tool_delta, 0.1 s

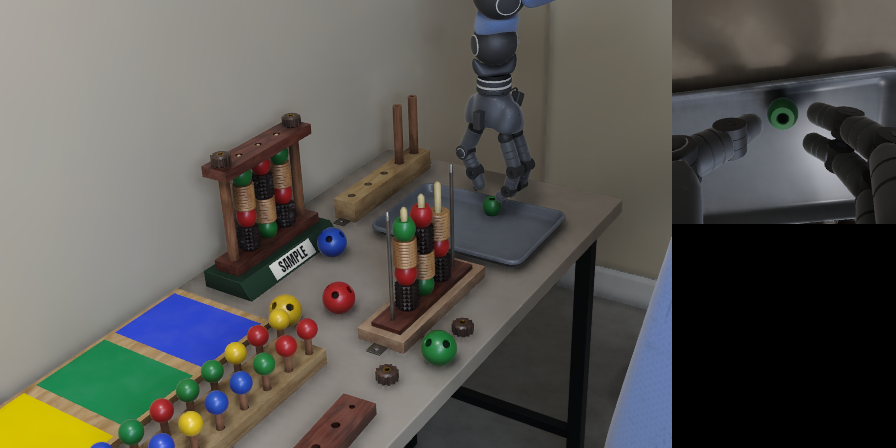R 232 777 1618, 0 100 0, 70 0 -71, 37, tips 0 -31 177, 15 30 178, -15 29 179. Base. Camera 840, -3 46 89, 100 7 0

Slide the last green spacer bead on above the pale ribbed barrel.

R500500504500500500501t500500500i500500500m500500500 B500500500
